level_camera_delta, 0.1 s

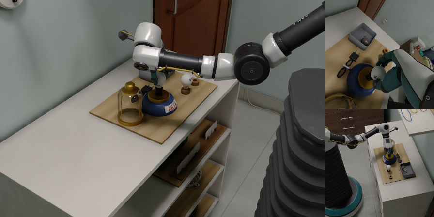R 10 678 1128, -1 100 0, 50 0 87, 38, tips 12 19 124, 24 72 125, 7 73 125, -10 43 56, -22 42 51. Base. Camera 803, 2 58 81, 100 -3 0

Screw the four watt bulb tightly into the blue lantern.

R501500499500517499485t507514498i498492498m499492498r500499500l500500500 B500500500
